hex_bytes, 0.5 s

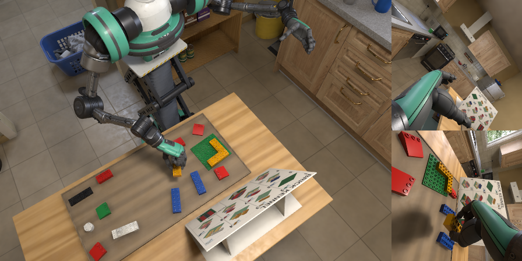R -113 1025 437, 4 85 -53, 100 1 8, 14, tips 15 27 124, 15 68 125, 7 45 63, -10 42 56, -22 42 51. L 373 825 881, -43 2 -90, -90 -2 43, 96, tips 15 12 123, 21 -106 124, 4 -106 125, -13 -107 122, -28 -104 102. Base. Camera 2014, -3 86 50, 100 4 0

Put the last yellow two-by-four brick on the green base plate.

A6ABB673C5957FD421FFA800800800800800800800800800800800800800800800800800800800800800000800800800800800800800800800800800800800800800800800800
